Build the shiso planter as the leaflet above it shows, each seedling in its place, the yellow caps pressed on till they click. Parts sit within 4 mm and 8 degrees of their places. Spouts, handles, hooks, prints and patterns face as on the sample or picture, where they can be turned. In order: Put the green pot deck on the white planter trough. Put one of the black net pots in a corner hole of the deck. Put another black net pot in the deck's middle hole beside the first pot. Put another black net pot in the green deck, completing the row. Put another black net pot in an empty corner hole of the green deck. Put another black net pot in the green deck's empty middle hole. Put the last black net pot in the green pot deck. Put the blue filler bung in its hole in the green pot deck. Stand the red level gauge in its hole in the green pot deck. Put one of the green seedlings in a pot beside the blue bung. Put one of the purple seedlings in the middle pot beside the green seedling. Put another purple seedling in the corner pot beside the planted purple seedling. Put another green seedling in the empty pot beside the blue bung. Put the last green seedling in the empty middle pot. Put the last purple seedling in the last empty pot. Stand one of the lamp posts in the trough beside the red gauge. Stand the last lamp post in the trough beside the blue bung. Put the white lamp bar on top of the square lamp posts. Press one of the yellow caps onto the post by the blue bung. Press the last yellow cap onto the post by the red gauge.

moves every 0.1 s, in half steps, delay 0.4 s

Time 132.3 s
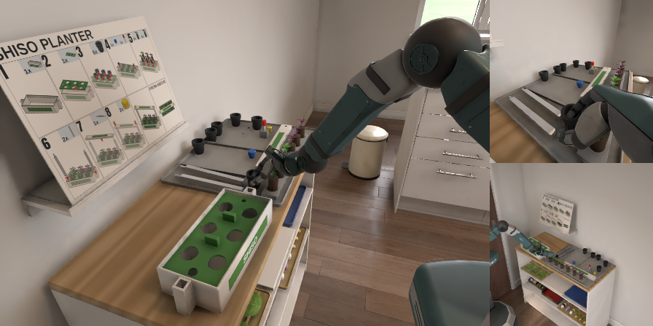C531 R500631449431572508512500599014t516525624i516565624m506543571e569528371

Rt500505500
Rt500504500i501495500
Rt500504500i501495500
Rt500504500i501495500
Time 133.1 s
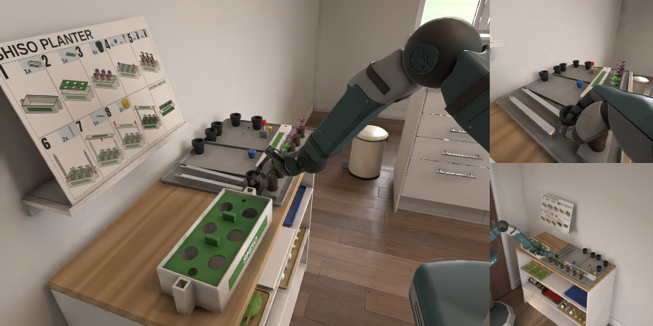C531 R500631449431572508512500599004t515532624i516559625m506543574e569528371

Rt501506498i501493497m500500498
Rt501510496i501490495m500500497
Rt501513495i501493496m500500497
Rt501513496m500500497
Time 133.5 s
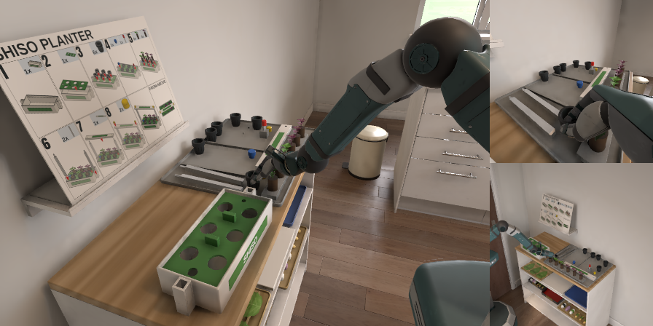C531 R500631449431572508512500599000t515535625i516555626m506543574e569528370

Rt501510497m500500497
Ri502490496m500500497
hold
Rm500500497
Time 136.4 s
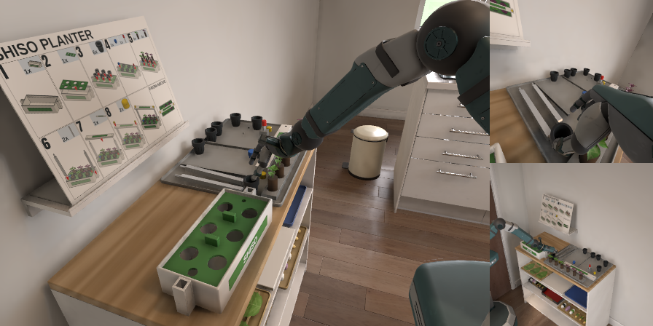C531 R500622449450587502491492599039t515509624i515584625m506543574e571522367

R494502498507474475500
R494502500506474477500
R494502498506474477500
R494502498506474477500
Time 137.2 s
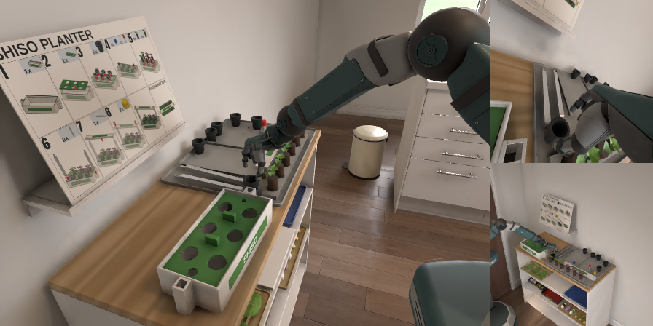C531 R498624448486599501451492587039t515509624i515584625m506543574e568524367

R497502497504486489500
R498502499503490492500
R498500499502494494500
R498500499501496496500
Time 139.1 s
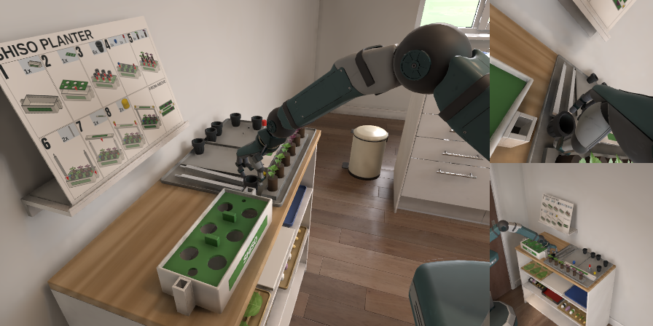C531 R498630448505600505430500572033t515514624i515581625m506543574e565530369

Rt500504500i500495500
Rt501500500i500498500
Rt500503500i500497500
Rt501507499i501493499m500500497
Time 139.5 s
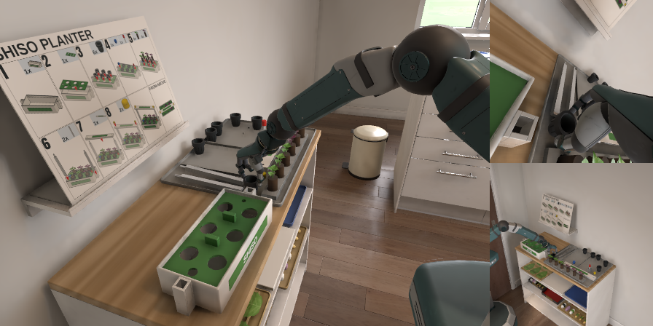C531 R498631448505600505430500572029t515516624i515577625m506544574e565530369

Rt501511498i501490498
Rm500500497
Rt500511498i501489498m500500497
Rt500511499m500500497
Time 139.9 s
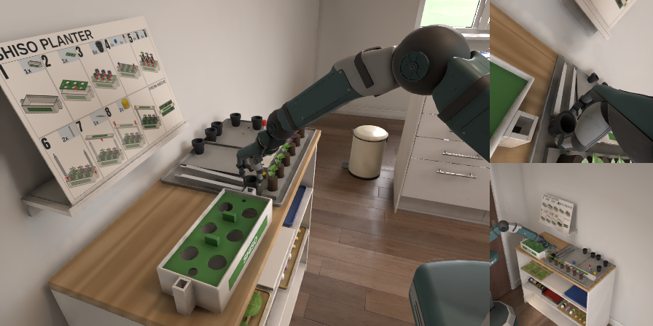C531 R498630448505600505430500572027t515517624i515575626m506543574e565530369

Rm500500497
R501498498m500500497
R501490498
R501476498m500500497
R498454493500498500500
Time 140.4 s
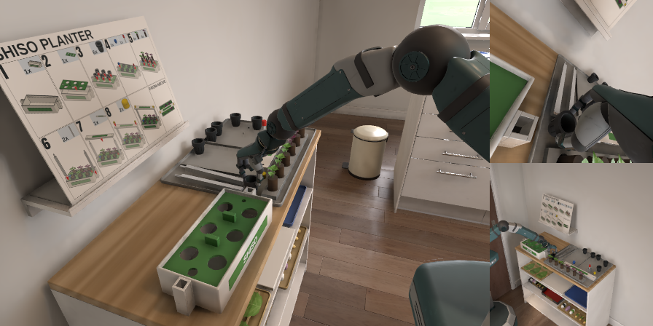C531 R498630448505600505430500572025t515518624i515574625m506543569e565530369

R494436481
R486422461500494500500m500501498
R479422440498490499500
R472434422498488499500
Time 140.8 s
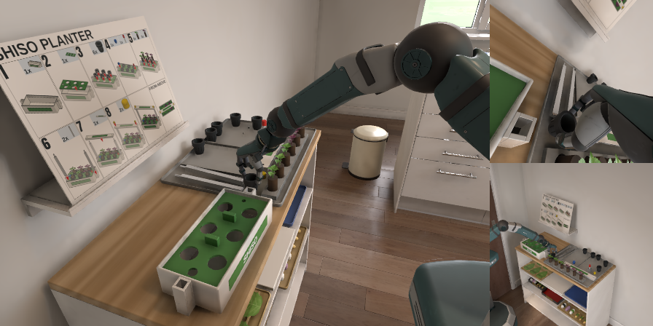C531 R498627447505600505430500572025t515518624i515574625m506543566e566527368

R469450408500486500500
R465466401500484500500
R463476396498482499500
R461486395498482499500
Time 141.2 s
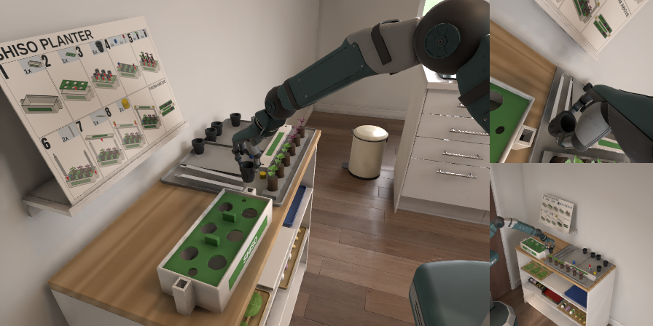C531 R495613440505600505427500569026t515518624i515574625m506544564e568519361

R461492395500482500500
R461498393500480500500
R462502391498480499500
R462504391498480499500
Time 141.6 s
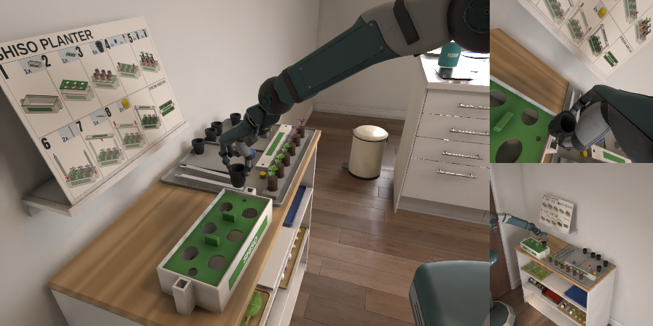C531 R488604419504600506420500559026t515518624i515574625m506544563e570510350

R461506393498480499500
R460506392500480500500
R460508392500480500500
R462508391500478500500
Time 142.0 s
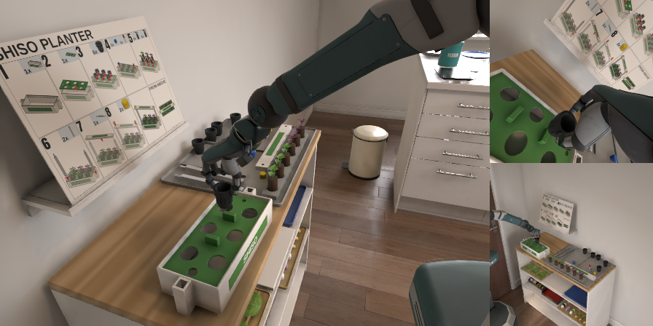C531 R481604396503600507412500547026t515518624i515574625m506544563e570506340

R462508391500480500500
R465506396498480499500
R466506403500482500500
R471506415499484502500
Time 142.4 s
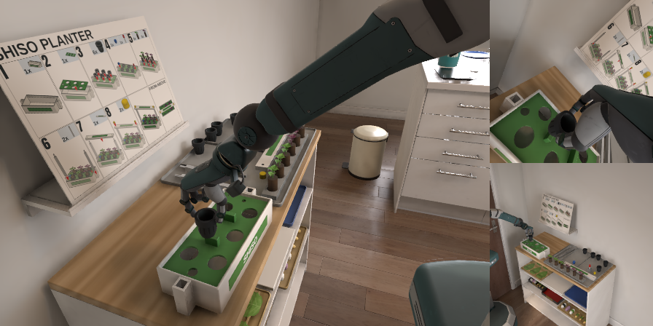C531 R473605374502600507406500533026t515518624i515574625m506544563e568505333

R475504426499486502500
R479502440500488500500
R484502454498492499500
R490502469498496499500
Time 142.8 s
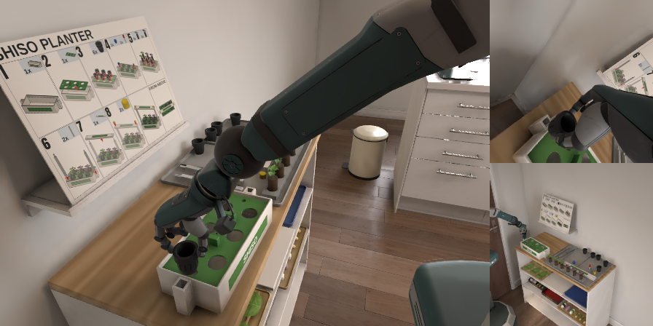C531 R466607350501600507401500516026t515518624i515574625m506544563e565505325

R494500481500496500500
R497500490
hold
hold
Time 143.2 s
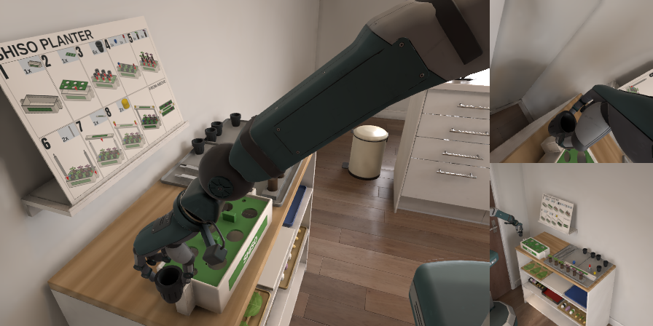C531 R462608339501600507400500509026t515518624i515574625m506544563e563506323

R501500498
hold
hold
B501500500
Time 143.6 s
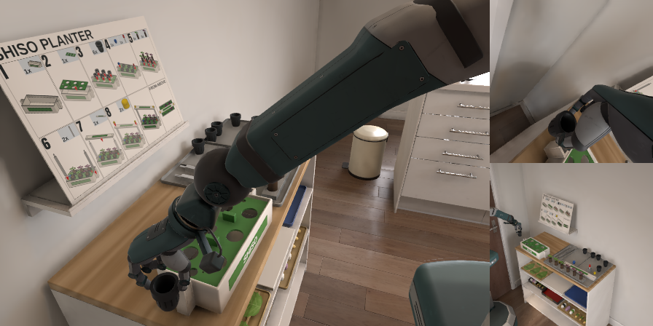C531 R461608337501600507400500508026t515518624i515574625m506544563e562506322

B507500503
B520500508
B534500515
B546501520
B554501523
B559501524
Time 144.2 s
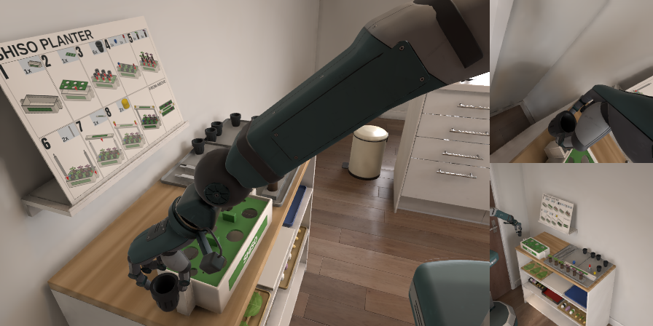C531 R461608337501600507400500507026t515518624i515574625m506544563e563506323

R500500500t502511499i501490499m500501499 B560501525
B559502525
B553501522
B543501516
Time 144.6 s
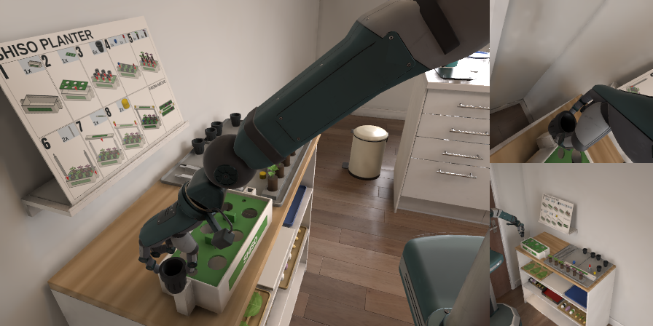C531 R464608349500600507400500501026t515518624i515574625m506544563e566506344

R501498498 B531501513
R501498498 B518500508
B508500503
B511500509
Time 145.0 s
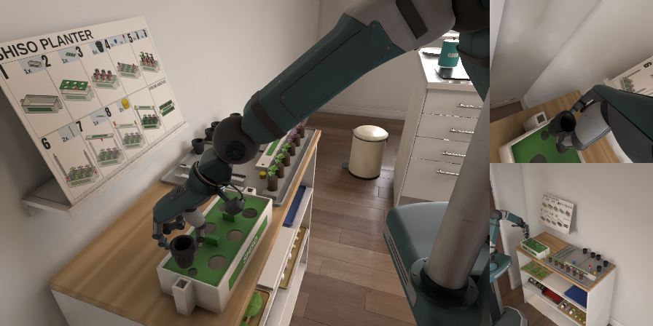C531 R465608362500600507400500495026t516519625i515575626m506545562e567506360

B524501522
R501500504 B539501535
R501500504 B550502542
B557503548
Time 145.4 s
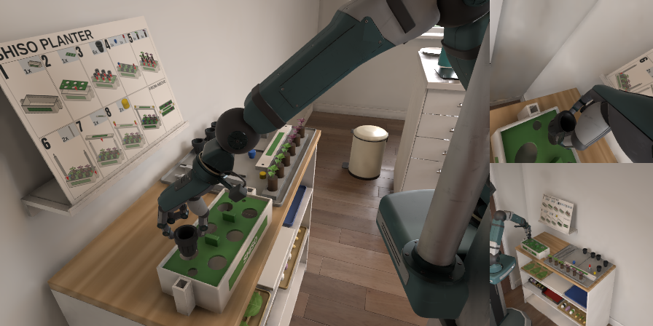C531 R465608367500600507400500492026t516519625i515575626m506545562e567506369

B561503552
B560503551
R500500500 B556503548
Rt500510498i501489498 B550502542
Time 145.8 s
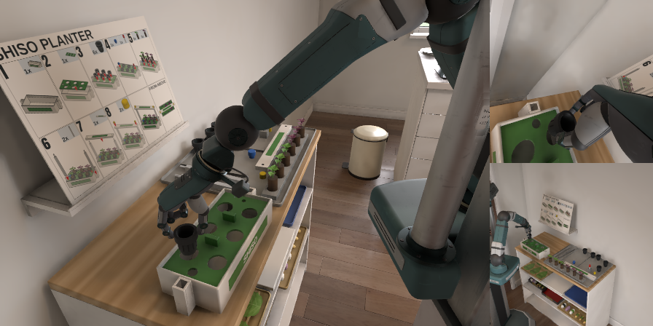C531 R465608368499600507402500481026t516519625i515575626m506545562e566506384

B540502533
B527501524
R501500498 B513501511
hold
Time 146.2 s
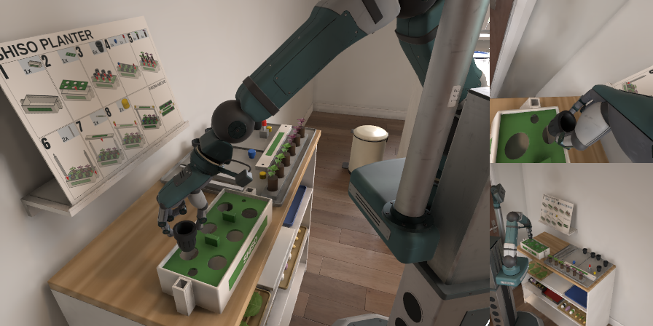C531 R464608370498600507406500466026t516519625i515575626m506545562e562506401

hold
hold
hold
R503506499 B500500500
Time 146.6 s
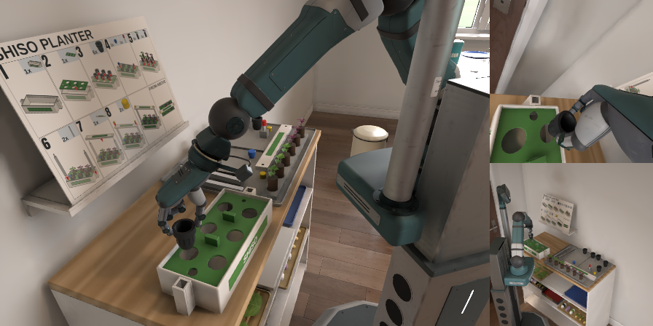C531 R463608372498600506408500461026t515518624i515574625m506545562e560506406

R503514497
R503520499
R503522499500500500500
R501518498
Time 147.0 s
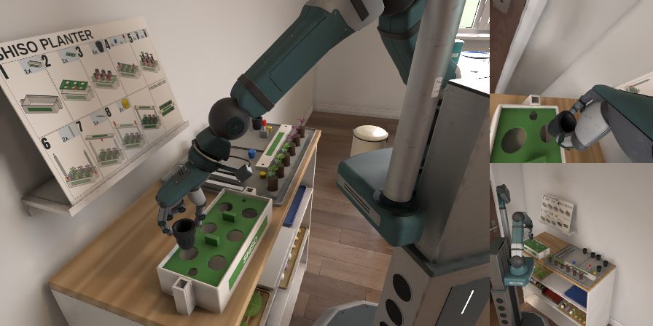C531 R463608372498600507408500461026t515518624i515574625m506545562e560506406

R501510498
R500504500
R502502501
hold
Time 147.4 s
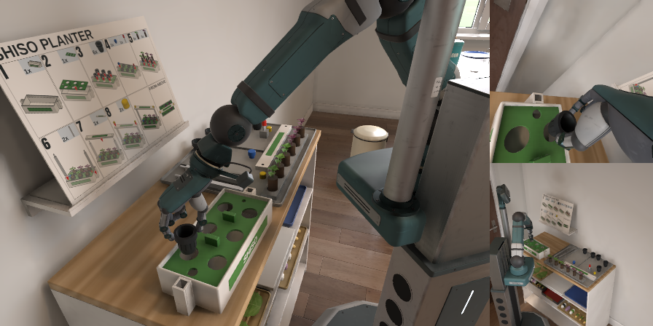C531 R464612372498600506408500461026t515518624i515574625m506545562e558507405

hold
hold
R498504506
R498508512500502500500
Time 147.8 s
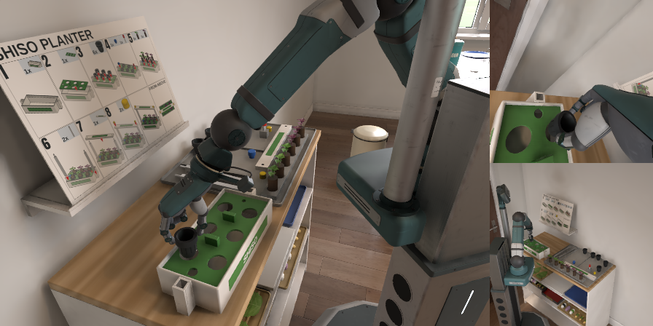C531 R464613371498600506408500461026t515518624i515574625m506545562e558508405

R499510510
R499512504
R500520500
R502528501
R502532501
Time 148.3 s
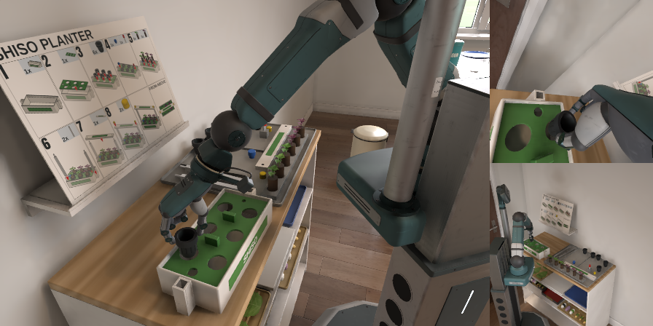C531 R464614373498600506408500461026t515518624i515574625m506545562e557508405

R502530501
R502522501
R500514500
hold
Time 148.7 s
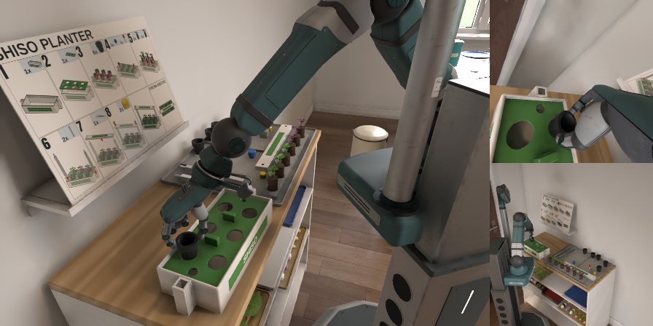C531 R464619373498600506408500461026t515518624i515574625m506545562e555510405

R500502500
hold
hold
Rt500508499i500492499
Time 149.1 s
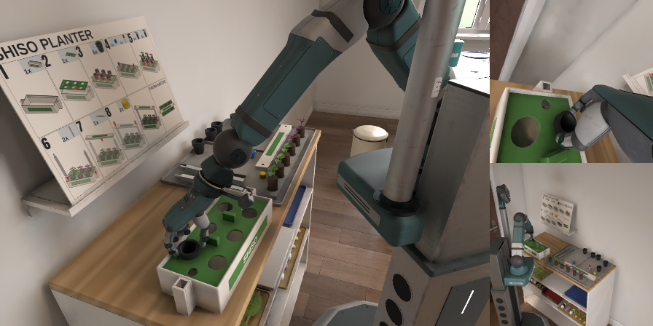C531 R464624373498600506408500461026t515518624i515574625m506545562e552512404

Rt500503500i500497500
Rt500499500i500501500
Rt500497500i500503500
Rt500496500i500504500
hold
Rm500499502
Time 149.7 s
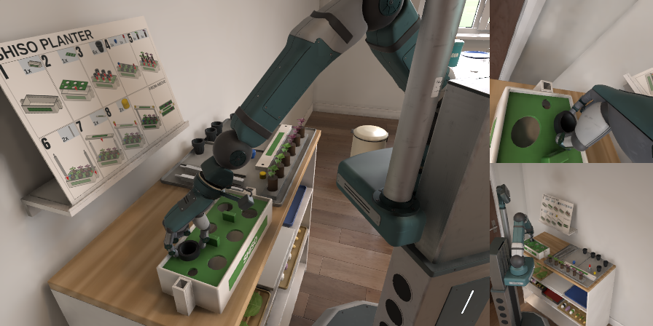C531 R464624373498600506408500461028t515517625i515575626m506545562e552512404

Ri500501500m500499507
Rm500498507
Rm500499507
Rm500500505
Rm500500504
hold
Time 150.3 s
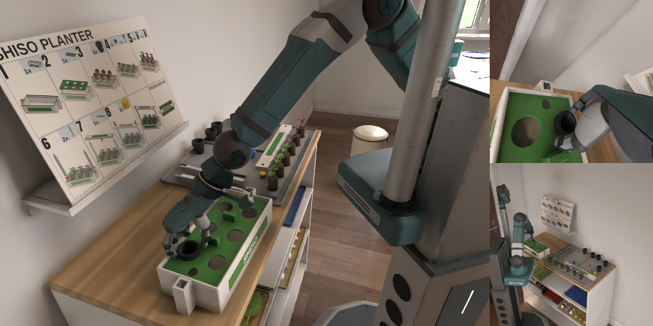C531 R464624373498600506408500461033t515514625i515579626m506544567e552512404

R502498501
R502488501
R501478503t500495500i500505500
R504462512500502500500
R512454526500504500500t500496500
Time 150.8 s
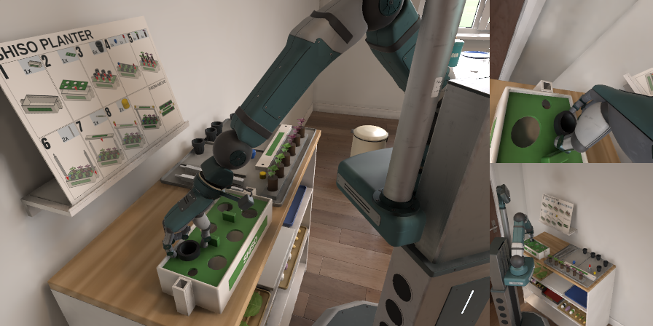C531 R464624373498600506408500461033t515514625i515579626m506543573e553512404

R524464553502506501500
R536480578502510501500m500500501
R541494593502514501500
R544502598502516501500
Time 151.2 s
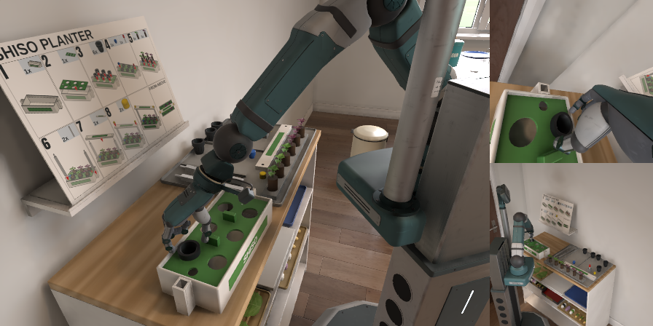C531 R464619374497600506408500462037t515511625i515583626m506543574e555510405

R543506600503516499500
R542506602503516499500
R538504603504518499500
R535506606504520499500
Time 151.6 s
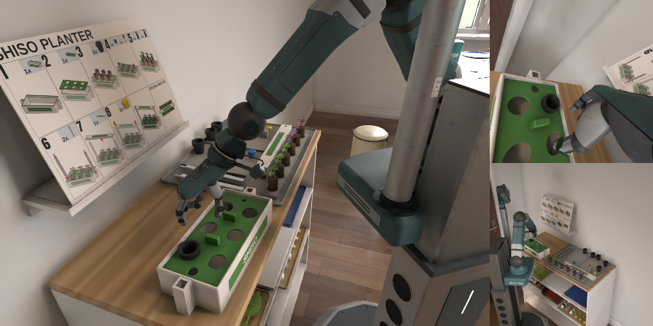C531 R471614389497600508405500469040t515509625i515584626m506543574e563503411

R525506611504520499500
R516506612504522499500
R507506613502522501500
R500506613503522499500
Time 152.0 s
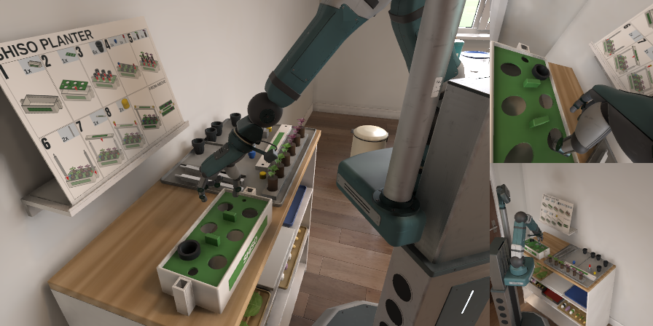C531 R479615410498600509402500481040t515509625i515584626m506543574e569500418

R492504614504520499500
R483504613504518501500
R475506612504518499500
R470506610503516499500
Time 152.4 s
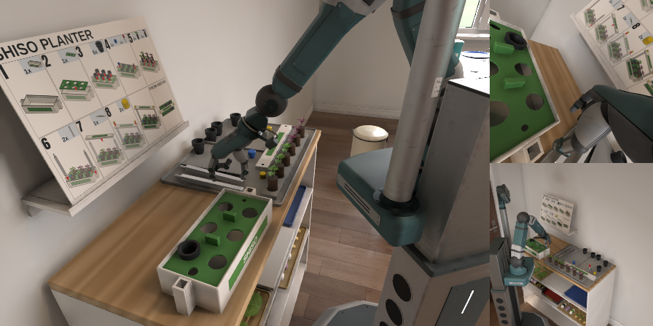C531 R483617433499599511400500497040t515509625i515584626m506543574e571499424

R462504607502514501500
R459504604504514501500
R456504601504512501500
R452504600503510499500
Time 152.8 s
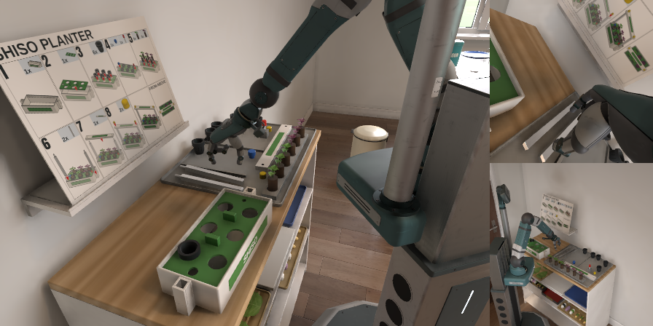C531 R479618456502599513401500512040t515509625i515584626m506543574e566502432

R450504599503508499500
R451504597504508501500
R455504592504508501500
R457504585502506501500
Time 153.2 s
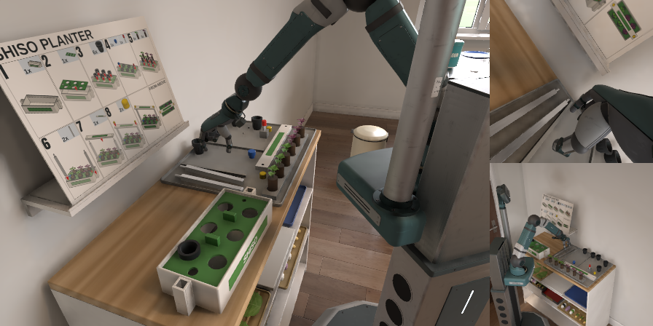C531 R470619478503599514402500522040t515509625i515584626m506543574e558509441

R463506574502506501500
R468508561
R477512547502502501500
R484516533502502501500
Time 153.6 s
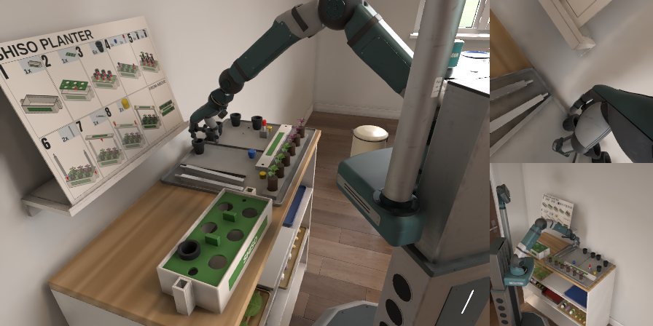C531 R459620498505599515404501528040t515509625i515584626m506543574e550519450

R491514520
R497510509
R499506502
R500502500
